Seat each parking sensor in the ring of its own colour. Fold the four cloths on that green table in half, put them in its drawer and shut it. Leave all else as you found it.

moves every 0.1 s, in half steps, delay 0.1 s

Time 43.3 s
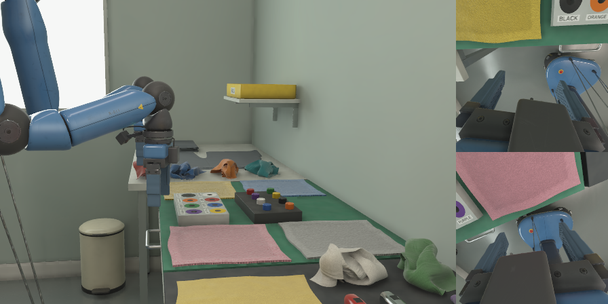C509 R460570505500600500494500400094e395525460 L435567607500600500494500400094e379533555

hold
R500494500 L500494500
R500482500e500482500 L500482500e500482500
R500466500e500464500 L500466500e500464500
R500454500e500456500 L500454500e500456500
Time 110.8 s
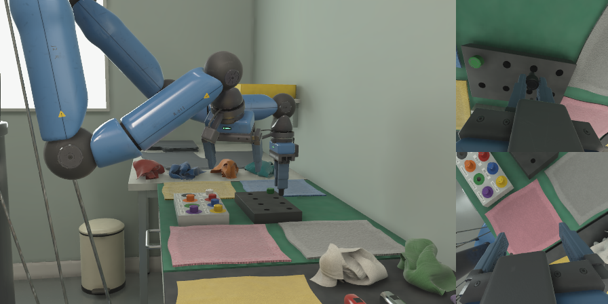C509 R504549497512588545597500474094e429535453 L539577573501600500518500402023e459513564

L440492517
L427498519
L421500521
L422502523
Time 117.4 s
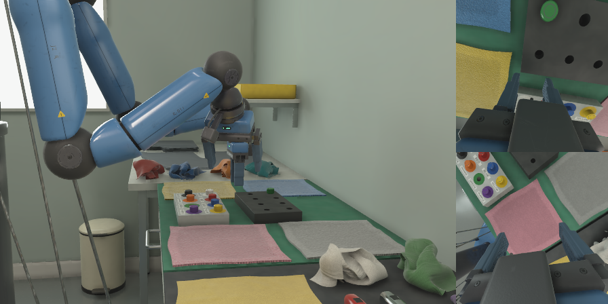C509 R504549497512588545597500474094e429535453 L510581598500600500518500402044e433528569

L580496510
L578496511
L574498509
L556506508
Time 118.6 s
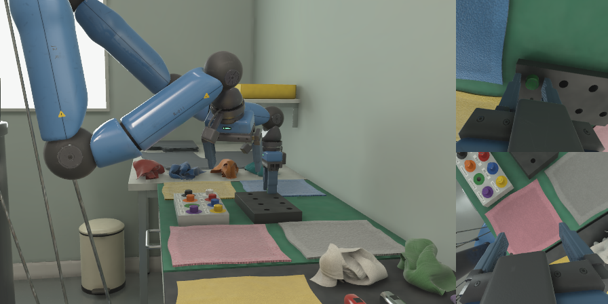C509 R504549497512588545597500474094e429535453 L534588602500600500518500402040e461509577

L499500498500500500460
hold
hold
hold
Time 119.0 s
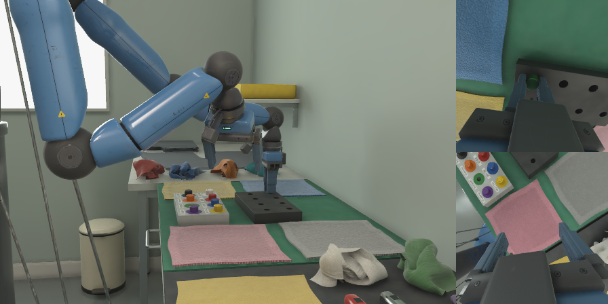C509 R504549497512588545597500474094e429535453 L534588601500600500518500402023e461509577

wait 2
L498486501
L500472500
L500466500
L499466498
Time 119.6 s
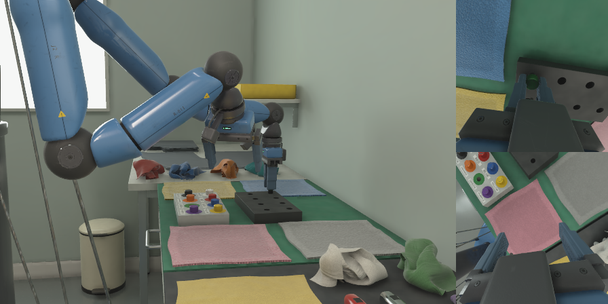C509 R504549497512588545597500474094e429535453 L534585602500600500518500402023e460510577

L496464498
L492462496
L478472487
L462484476
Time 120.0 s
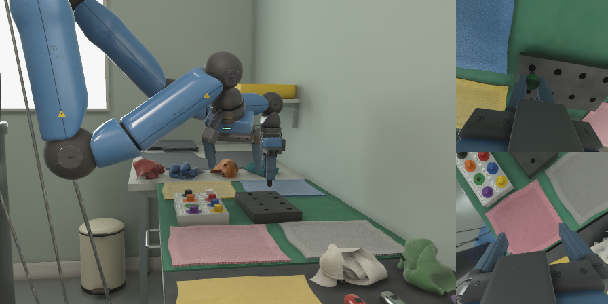C509 R504549497512588545597500474094e429535453 L533577601500600500518500402023e457512576

L445492463
L431498454
L423502450
L421502451
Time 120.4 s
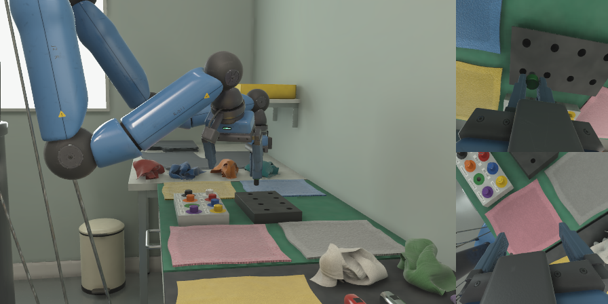C509 R504549497512588545597500474094e429535453 L520575592500600500518500402023e445522571

L423502450
L423502450
L423502450
L423502450
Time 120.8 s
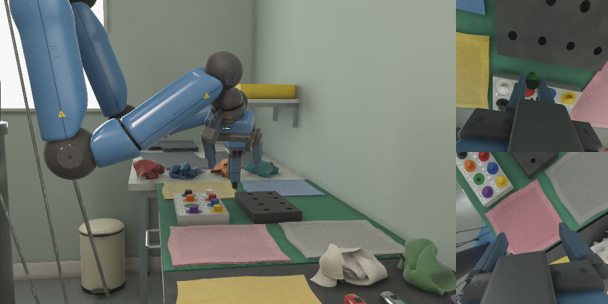C509 R504549497512588545597500474094e429535453 L503575581500600500518500402023e428530564

L423502450
L423502450
L423502450
L427502452
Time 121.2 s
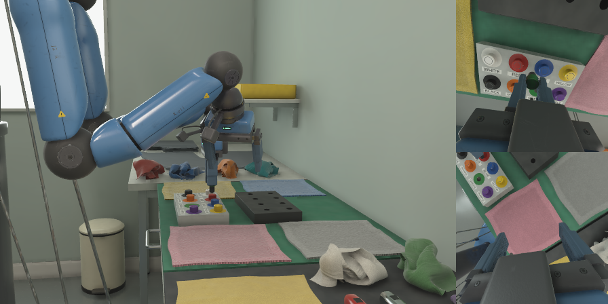C509 R504549497512588545597500474094e429535453 L486576570500600500518500402023e411534559

L441506461
L458510474
L479508486
L494504495
